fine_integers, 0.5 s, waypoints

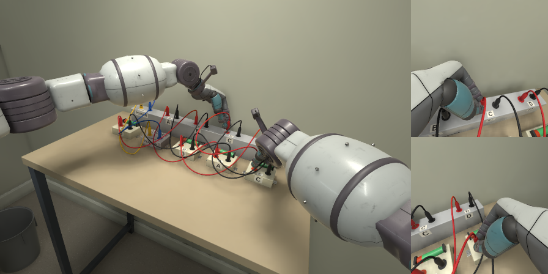R 920 -268 70, 34 48 -81, 76 -64 -6, 0, tips 19 45 153, 24 69 155, 9 56 78. L 1047 -104 115, -10 -58 -81, -99 0 13, 0, tips 17 -48 153, 25 -71 156, 9 -56 78. Base. Camera 260 -314 483, 82 30 -48, 40 -91 11
91972,-26823,6991,-24783,-11259,-7629,0,1902,4494,15339,2446,6886,15522,898,5604,7844,104672,-10360,11472,18627,-17827,4694,0,1664,-4763,15314,2465,-7113,15645,876,-5596,7832,0,0,0

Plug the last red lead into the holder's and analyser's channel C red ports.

91736,-26501,6465,-27090,-6761,-8563,0,2300,6572,14649,2752,4851,14733,900,5612,7847,104901,-10405,9649,18635,-17821,4661,0,2182,-6921,14507,2827,-4933,14848,875,-5538,7857,7,-4,-4
